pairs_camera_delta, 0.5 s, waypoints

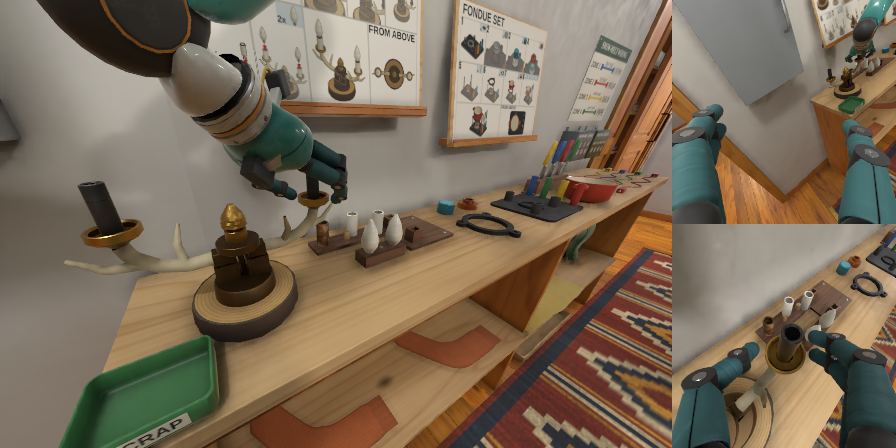R -36 -48 327, 30 29 91, 95 -3 -30, 54, tips 0 -36 146, 12 34 146, -12 36 147. L -416 30 -268, -6 -22 97, 91 38 14, 126, tips 0 75 145, 12 -74 147, -12 -74 147. Base. Head -29 25. Camera 1071, 0 -91 -42

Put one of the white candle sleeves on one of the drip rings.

R: position x=-2 y=-7 z=-10 grip=-10 thumb thumb_x=+0 thumb_y=+5 thumb_z=+0 index index_x=+0 index_y=-4 index_z=+0 middle middle_x=+0 middle_y=-5 middle_z=+0 | base forward=+0 left=+0 turn_left=+0.0
